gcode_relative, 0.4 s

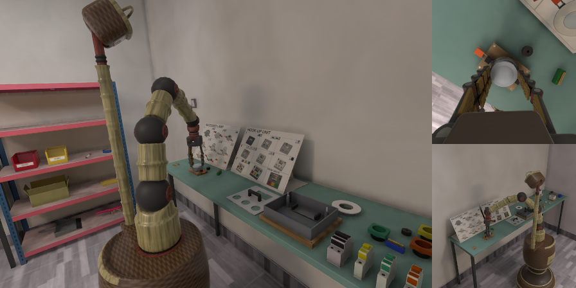R 464 420 64, 1 0 -100, 64 -77 1, 59. Base. Camera -177 -697 484, 57 79 -23, 80 -60 -7

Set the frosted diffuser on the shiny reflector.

G91 G1 X0.2 Y0.3 Z0.5 A0.0 B0.0 C0.0 S73.9
